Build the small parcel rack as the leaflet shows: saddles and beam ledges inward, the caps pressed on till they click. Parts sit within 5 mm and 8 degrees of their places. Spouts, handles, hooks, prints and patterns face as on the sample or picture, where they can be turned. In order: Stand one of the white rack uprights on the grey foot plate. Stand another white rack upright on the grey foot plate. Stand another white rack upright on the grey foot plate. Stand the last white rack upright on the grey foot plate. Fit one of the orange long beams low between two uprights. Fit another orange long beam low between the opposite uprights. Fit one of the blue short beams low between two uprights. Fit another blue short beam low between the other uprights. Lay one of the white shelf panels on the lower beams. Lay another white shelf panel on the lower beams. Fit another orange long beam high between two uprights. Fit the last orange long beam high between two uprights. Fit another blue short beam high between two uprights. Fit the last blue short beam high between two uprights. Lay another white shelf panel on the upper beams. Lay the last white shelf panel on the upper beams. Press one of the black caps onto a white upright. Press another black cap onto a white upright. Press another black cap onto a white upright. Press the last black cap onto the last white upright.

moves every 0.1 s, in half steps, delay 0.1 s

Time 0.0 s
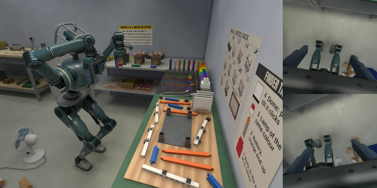C526 R427582480500600500464500407110e358546455 L459585540501600500464500407110e447544614

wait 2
R498498496500504500500
R494498490499508498500
R489496485499512498500
R485494480501516497500
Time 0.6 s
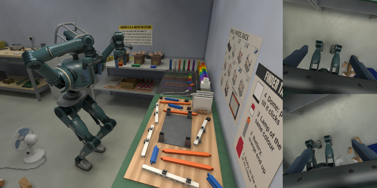C526 R426581478501600499459500409110e356547454 L459585540501600500464500407110e447544614

R483492475501522497500
R478492468500528496500e466502497
R475492465500532496500e460502497
R469492463502536495500e456508494
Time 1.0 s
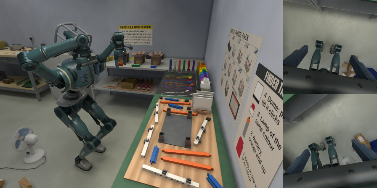C526 R421580472504600500441502419110e349548453 L459585540501600500464500407110e447544614

R464494461505538496500e453514491
R461496458507542495500e450518490
R459498459507546495500e449522491
R456502457508548494500e448528489
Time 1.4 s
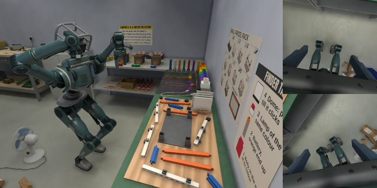C526 R412579462508600502419508443110e338552451 L459585540501600500464500407110e447544614

R455506458511550495500e447534487
R453512461516552496500e449542487
R455518465517552495500e452548488
R459522469518550497500e455552486
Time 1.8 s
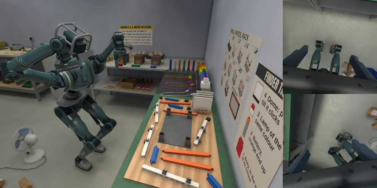C526 R403580455514599508405516475110e329558449 L459585540501600500464500407110e447544614

R464526476522550500500e463556485
R471532482524550501500e470562484
R478538488527548502500e478566483
R485538495528544504500e488568481
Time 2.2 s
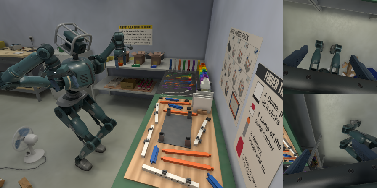C526 R396587449520596518403518515110e321571445 L459585540501600500464500407110e447544614

R493540503526542506500e499568481
R502540510527538508500e508568482
R510538520526534511500e520564481
R520534526525530513500e533558480
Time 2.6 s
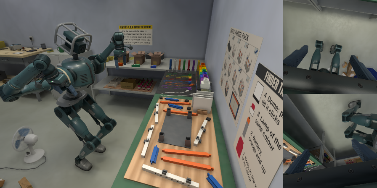C526 R395597451524591533414504550110e321590440 L459585540501600500464500407110e447544614

R525530533522526517500e542554482
R529524538518522518500e551544483 Le500498500
R533518543517520519500e556534483
R535514548513518521500e561526485
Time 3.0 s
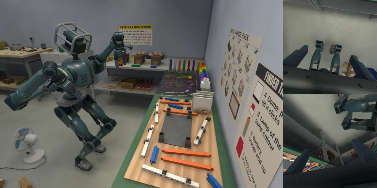C526 R401602459519588543425485564110e332600436 L459585540501600500464500407110e447544614

R533512547509514522500e558512489 Le501498502
R527508543507512523500e553500491
R525506544504510524500e553492493
R523504540502510525500e550484495
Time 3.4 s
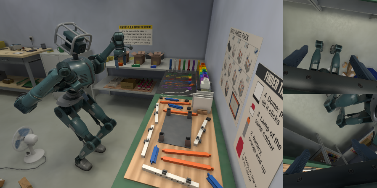C526 R407604468509588547434470569110e342601435 L459585540501600500464500407110e448544614

R520504537499510524500e542476498 Le500500500
R516502534495510524500e539472499 Le500504500
R513502531492512523500e536468502
R510500528488514524500e534466503
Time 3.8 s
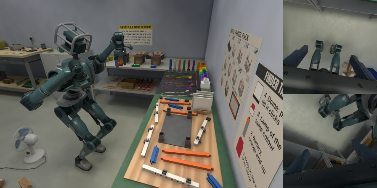C526 R411605476496589545446460574110e352597434 L459585540501600500464500407110e448544614

R507500523488514522500e528460506
R506500519485514521500e526462506
R504500516484514520500e523460508
R503500512484516518500e519460509
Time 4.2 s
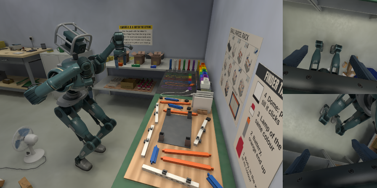C526 R413605481485592537462460583110e359588435 L459585540501600500464500407110e447544614

R499498509483516516500e513460510
R499498507482516514500e511460511
R499496503481518512500e509462511
R498496501483518511500e507464512
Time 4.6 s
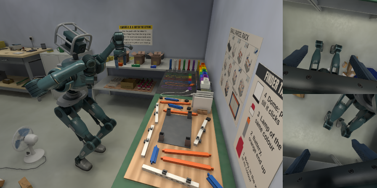C526 R413605483477594526480469593110e363577438 L459585540501600500464500407110e448544614

R497496499485516511500e503466512
R497496497487514510500e503468512
R497498497486514508500
R498498496487512505500e499476509
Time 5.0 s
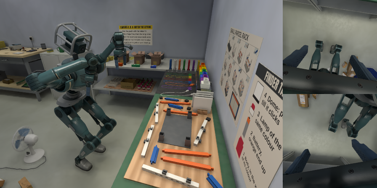C526 R413604482472594519493479597110e363571440 L459585540501600500464500407110e447544614

R498498496489510505500
R497496497493510503500e497482508
R498498496494508502500
R499498498494504502500
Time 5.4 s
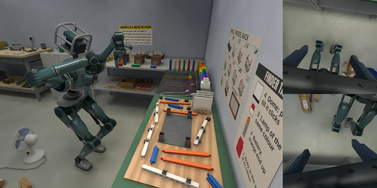C526 R412603482471594515500484599110e363567442 L459585540501600500464500407110e447544614

hold
hold
R499500498500502500500
hold
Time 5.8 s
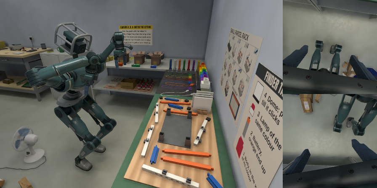C526 R412603482470594513501486599110e363566442 L459585540501600500464500407110e447544614

hold
hold
R500494500e499488503 L500494500e500492500
R500482500e499478503 L500482500e500482500
R501468502e500468500 L500470500e500470500
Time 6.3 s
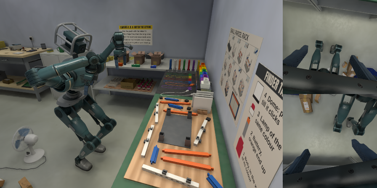C526 R412602481470594514502486599110e363564443 L459584540501600500464500407110e447542614

R500460500e500462500 L500460500e500462500
R500450500e501456502 L500450500e497456499
R498450501e501456502 L500450500e497456499
R498456501e500458500 L500456500e499460498
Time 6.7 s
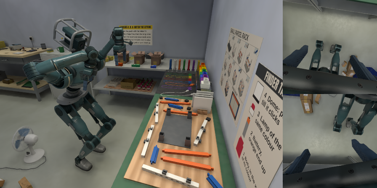C526 R412594481470594514502486599110e363557443 L459575540501600500464500407110e447535614

R500462500e500460500 L500460500e500460500
R500462500e500460500 L500462500e500460500
R500462500e500460500 L500462500e500460500
R500460500e500460500 L500460500e500460500
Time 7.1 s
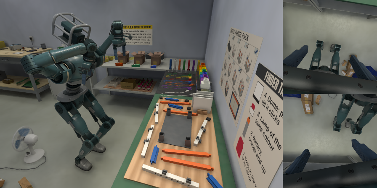C526 R412584482470594514502486599110e363548443 L459566540501600500464500407110e447526614

R500460500e502460499 L500460500e500460500
R500460500e502460499 L500460500e503460501
R500458500e500458500 L500458500e500458500
R500460500e500460500 L500460500e500460500
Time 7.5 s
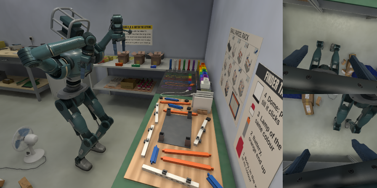C526 R412574482470594514502486599110e363537443 L459556540501600500464500407110e447515614

R500460500e500460500 L500460500e500460500
R500462500e500460500 L500464500e500462500
R500468500e500462500 L500468500e501462502
R500480500e499470498 L500478500e503468503
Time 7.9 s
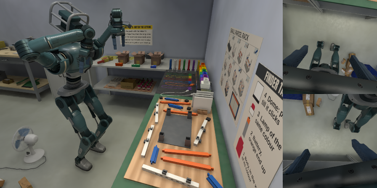C526 R412566482470594514502486599110e363528443 L459547540501600500464500407110e447507614

R500492500
hold
hold
hold
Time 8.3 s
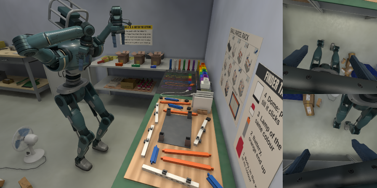C526 R412564482470594514502486599110e363527442 L459546540501600500464500407110e448505614

hold
L500498500
B504502494
B511505484
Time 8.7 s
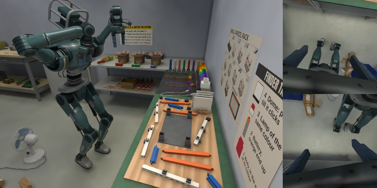C526 R412564482470594514502486599110e363527443 L459545540501600500464500407110e447505614

B520508472
B528512461
B535514452
B541516443
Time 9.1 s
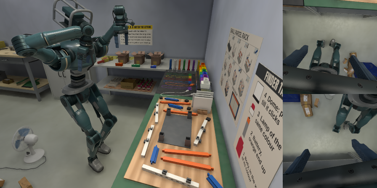C526 R414564477472594517512486598110e361526443 L467545531501600500455500411110e459505607

B546518435
B550519430
B553520426
B554521424
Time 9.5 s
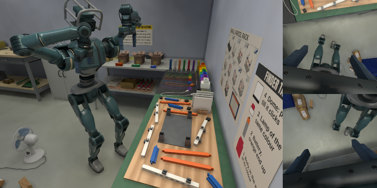C526 R416564467476594522531486594110e358527444 L479545509501600499438500422110e486505586

B555521424
B555520424
B552519427
B549519431
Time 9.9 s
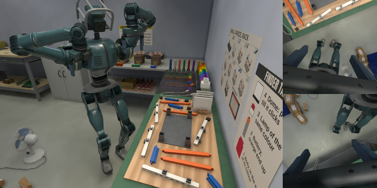C526 R417564455481594527552486584110e355526446 L488545481500600499421500438110e512505555

B544517438
B539515445
B533513454
B525511465
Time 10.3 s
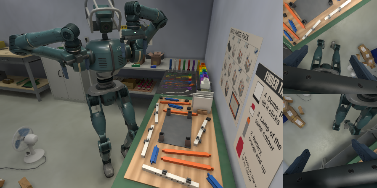C526 R415564445487594530567486573110e352526448 L489545458500600499411500454110e528505524

B517508475
B509504487
hold
hold
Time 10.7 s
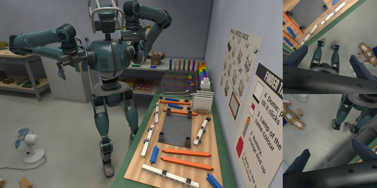C526 R414564442489594531572486568110e351526449 L489545450500600499408500460110e532505510

hold
hold
hold
hold
hold
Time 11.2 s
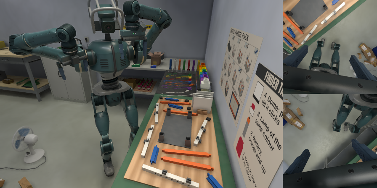C526 R414564442488594531571486569110e351526449 L489545450500600499408500460110e532505511

L503514497497502499460
L507534491494506500460
L515562483489512500460
L520586476484518498460
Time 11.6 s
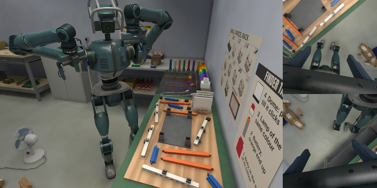C526 R414564442488594531572486569110e351526449 L490553448500600494407498464086e536507511

L522598474482520499460e539532501
L521600472480520500460e535534501
L523604471480520498465e536540498
L523602471480520498500e534542494
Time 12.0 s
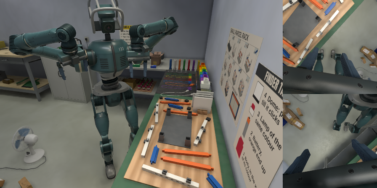C526 R414564442489594531572486569110e351527449 L495572443500598482403496478054e543513510

L521602472480520500500e532544493
L521602472480520500500e527546493
L523602471482520499500
L523600471482520499500
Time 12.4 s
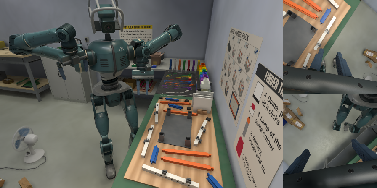C526 R414564442488594531572486569110e351526449 L499595436497595468400495494033e549523509

L521602472480520498500
L522600474480520498500
L522602474480520498500e515558489
L521600472480518500500e510560487
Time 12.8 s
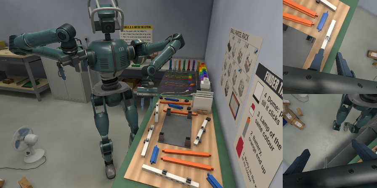C526 R414564442488594531572486569110e351526449 L504620429491588454401497513033e555539506

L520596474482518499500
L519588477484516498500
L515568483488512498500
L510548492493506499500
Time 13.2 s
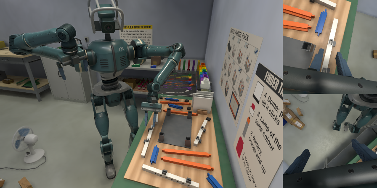C526 R414564442488594531572486569110e351526449 L508639425485583446403499525033e556553503

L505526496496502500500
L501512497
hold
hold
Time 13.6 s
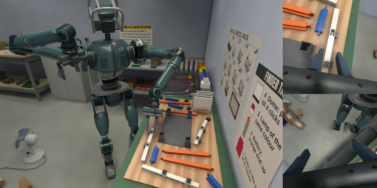C526 R414564442488594531572486569110e351526449 L508643424485582444403500526033e556556503

L500500500
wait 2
L500500494
L498498486
L494500474e487510484
L493506468e487520484
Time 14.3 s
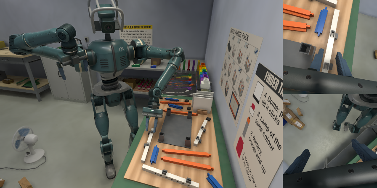C526 R414564442488594531572486569110e351526449 L508643423485582444403500526033e555556502

L496518474e487522484
L497526482
L497534493
L499534498
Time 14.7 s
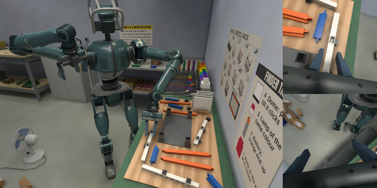C526 R414564442488594531572486569110e351527449 L507646417485582445403500526033e552560499

L500530500
L500522500
L500514500
L500506500
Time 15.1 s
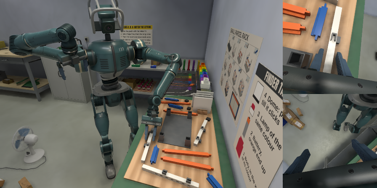C526 R414564442488594531572486569110e351527449 L507653417485582444403500526033e551566498

hold
hold
L502500499500500500467
hold
L500500500
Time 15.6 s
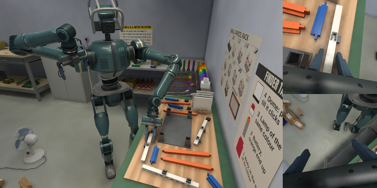C526 R414564442488594531572486569110e351527449 L507654416485582444403500526025e551566498

hold
hold
L500498500
L500494500
L500484500
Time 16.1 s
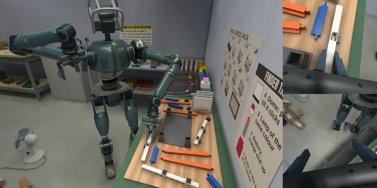C526 R414564442488594531572486569110e351527449 L507654417485582444403500526018e551566498

L500474500
L500468500
L500466500
L500472500
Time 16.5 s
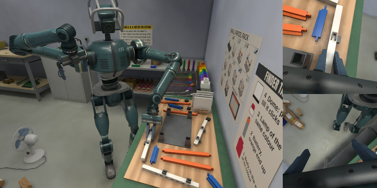C526 R414564442488594531572486569110e351527449 L507648417485582444403500526018e552561499

L500484500
L500492500
hold
hold
